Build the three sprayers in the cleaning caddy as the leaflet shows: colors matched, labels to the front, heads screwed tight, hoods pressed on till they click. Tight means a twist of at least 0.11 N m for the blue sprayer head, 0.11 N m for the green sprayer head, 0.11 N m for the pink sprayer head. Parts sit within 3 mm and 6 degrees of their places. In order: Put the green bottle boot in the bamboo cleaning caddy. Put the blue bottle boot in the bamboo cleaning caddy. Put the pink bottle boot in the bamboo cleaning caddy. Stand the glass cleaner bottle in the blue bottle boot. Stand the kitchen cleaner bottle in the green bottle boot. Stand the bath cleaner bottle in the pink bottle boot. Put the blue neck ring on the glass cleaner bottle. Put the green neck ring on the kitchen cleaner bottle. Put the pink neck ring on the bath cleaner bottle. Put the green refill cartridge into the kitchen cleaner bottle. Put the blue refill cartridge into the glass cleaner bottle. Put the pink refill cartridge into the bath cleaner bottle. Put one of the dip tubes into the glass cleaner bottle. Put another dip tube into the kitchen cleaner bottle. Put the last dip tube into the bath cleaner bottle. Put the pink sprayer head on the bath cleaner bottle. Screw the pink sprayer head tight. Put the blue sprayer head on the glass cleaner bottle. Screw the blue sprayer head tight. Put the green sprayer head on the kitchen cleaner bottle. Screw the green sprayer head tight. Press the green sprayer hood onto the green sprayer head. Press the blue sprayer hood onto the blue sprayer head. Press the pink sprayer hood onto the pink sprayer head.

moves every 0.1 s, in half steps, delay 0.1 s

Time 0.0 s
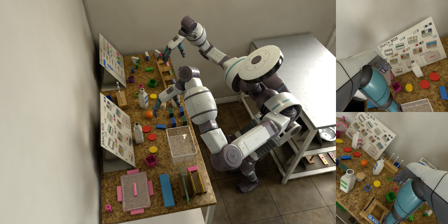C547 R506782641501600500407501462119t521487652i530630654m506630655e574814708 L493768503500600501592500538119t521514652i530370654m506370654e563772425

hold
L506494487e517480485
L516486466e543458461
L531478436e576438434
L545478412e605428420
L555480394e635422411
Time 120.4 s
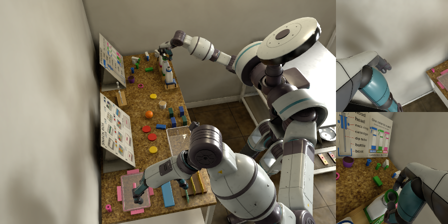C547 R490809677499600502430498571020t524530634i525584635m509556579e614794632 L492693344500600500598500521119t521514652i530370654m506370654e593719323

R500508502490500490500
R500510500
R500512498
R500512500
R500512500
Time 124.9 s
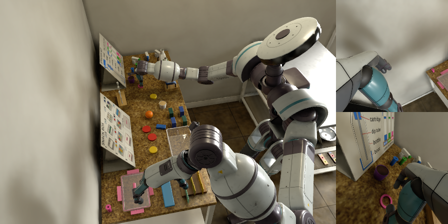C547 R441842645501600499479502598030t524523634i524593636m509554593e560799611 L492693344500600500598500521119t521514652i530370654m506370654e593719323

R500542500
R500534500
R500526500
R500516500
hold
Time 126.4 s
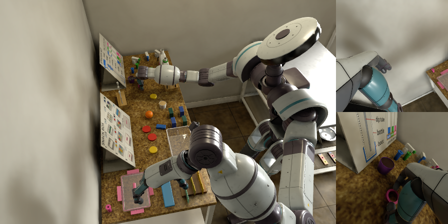C547 R441853645501600500479501598022t524528633i525586636m509554593e561801608 L492693344500600500598500521119t521514652i530370654m506370654e593719323

R505478509t501505499i501495498
R513460518500502500500m500500496
R530442540t500506498i501495499m500500496
R545432558500504500500m500500496e536476551
R556424576500504500500t500506498m500500496
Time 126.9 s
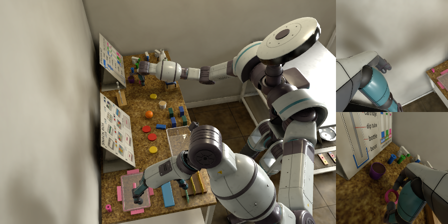C547 R445843651501600500480500598020t524529633i526585635m509554587e563800612 L492693344500600500598500521119t521514652i530370654m506370654e593719323

R561420583498504500500m500500496
R563420586498506498500m500500496
R563420586
R563422586500506498500m500501497
R562422588500506500500
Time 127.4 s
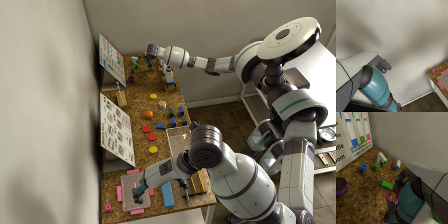C547 R461823672501600500484501599019t524530634i526585635m509554581e575792626 L492693344500600501598500521119t521514652i530370654m506370654e593719323

R562424588500506500500
R563428586500504498500
R558440579500504498500e532466536
R553452572500504500500e529470529
R546472565500504498500
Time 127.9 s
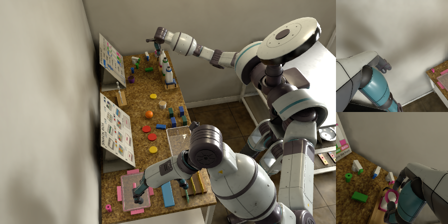C547 R477805694501600499488501599020t524530634i526585635m509555579e585783636 L492693344500600501598500521119t521514652i530370654m506370654e593719323

R538486553500504500500
R527510535
R513520520
R505518509
R502508502502500498500
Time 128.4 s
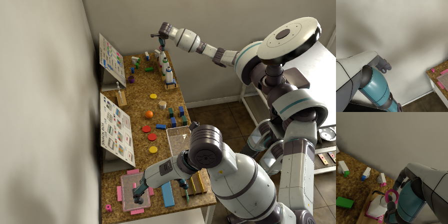C547 R484804704501600499491501600020t524530634i526585635m509555579e590782638 L492693344500600500598500521119t521514652i530370654m506370654e593719323

hold
hold
hold
hold
R499504496505500505500
R499508494511500508500
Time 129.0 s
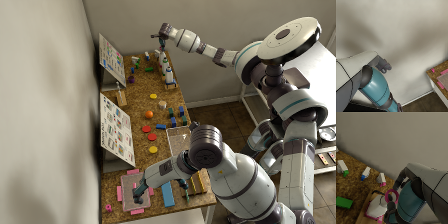C547 R485805704501600500491500600020t524530634i526585635m509555579e590782638 L492693344500600500598500521119t521514652i530370654m506370654e593719323

R501512492511500508500
R501510496
R500510500
R500506502
R500506502
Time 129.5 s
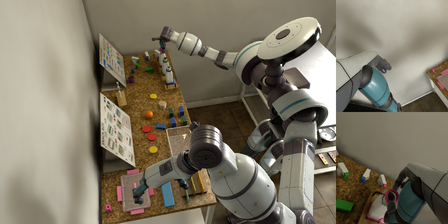C547 R484807703497600506491494599020t524530634i526585635m509555579e593786636 L492693344500600500598500521119t521514652i530370654m506370654e593719323

R499504504
R499504504496500499500
R499502504492500499500
R499504504486500498500
R499506504482500497500
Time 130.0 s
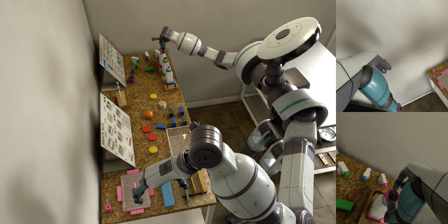C547 R484808704497600503491497600020t524530634i526585635m509555579e592786636 L492693344500600500598500521119t521514652i530370654m506370654e593719323

R499506504480500499500
R499506504478500498500
R500508502482500499500
R500510500
R500512498498500500500
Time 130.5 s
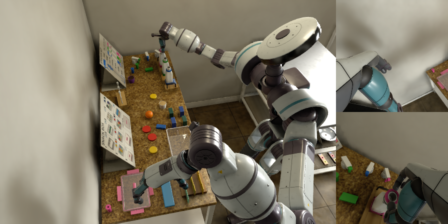C547 R484810704498599486491514599020t524530634i526585635m509555579e587783636 L492693344500600500598500521119t521514652i530370654m506370654e593719323

R500510498
R500510500
R500512500
R500514500
R500512500
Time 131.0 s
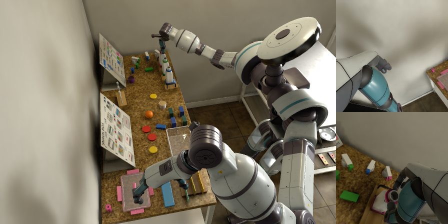C547 R484813703499599485491515598020t524530634i526585635m509555579e587784636 L492693344500600500598500521119t521514652i530370654m506370654e593719323

R500510500
hold
hold
R500500500
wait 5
Rt501503499i500497500
Rt500501500i500499500
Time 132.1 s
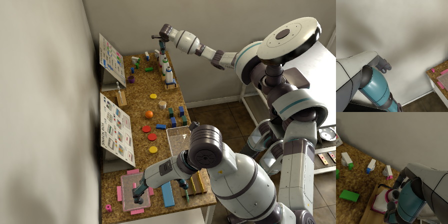C547 R484815703499599485491515598020t524530634i526585635m509555579e587785635 L492693344500600500598500521119t521514652i530370654m506370654e593719323

Rt500499500i500501500
hold
Rt500498500i500501500
Rt500498500i500502500
Rt500495500i500505500
Rt500495500i499506500m500499506
